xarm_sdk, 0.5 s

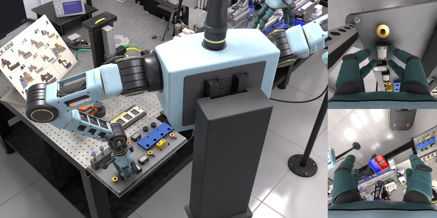R 290 -347 496, 0 0 -100, 0 100 0, 112, tips 19 -66 131, 19 66 131, -19 66 131, -19 -66 131. L 174 263 24, 4 -11 -99, 93 37 0, 23, tips 19 19 131, 19 -20 131, -19 -20 131, -19 20 131. Base. Camera -758 396 1180, 71 -22 -67, -30 -95 0
right.set_servo_cartesian([289.5, -347.2, 496.2, 179.9, -0.1, -180.0])
right.set_gripper_position(850)
right.move_thumb(18.6, -65.8, 131.2)
right.move_index(18.6, 65.7, 131.2)
right.move_middle(-18.6, 65.7, 131.2)
right.move_ring(-18.6, -65.7, 131.2)
left.set_servo_cartesian([174.5, 263.5, 23.8, 179.9, 6.7, 111.8])
left.set_gripper_position(176)
left.move_thumb(18.6, 18.8, 131.0)
left.move_index(18.6, -20.5, 131.1)
left.move_middle(-18.6, -19.9, 130.9)
left.move_ring(-18.6, 19.9, 130.9)
base.move(0.0, 0.0, 0.0)

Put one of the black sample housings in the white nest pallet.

right.set_servo_cartesian([289.6, -347.2, 496.2, 179.9, -0.2, -180.0])
left.set_servo_cartesian([174.5, 263.4, 23.9, 180.0, 6.7, 111.8])
left.set_gripper_position(41)
left.move_thumb(18.6, 3.1, 124.1)
left.move_index(18.6, 5.3, 119.5)
left.move_middle(-18.6, 4.2, 120.8)
left.move_ring(-18.6, -4.2, 120.8)
base.move(0.1, 0.0, 0.0)
